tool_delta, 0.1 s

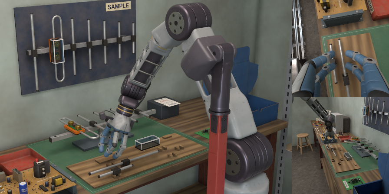R -136 708 1533, -36 91 -20, -49 0 87, 24, tips 18 -20 147, 18 20 147, -18 20 147, -18 -20 146. Base. Camera 806, 0 31 95, 100 0 0

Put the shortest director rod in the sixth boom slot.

R497474519506501488499t500499500i500500500m500500500r500500500 B500500500
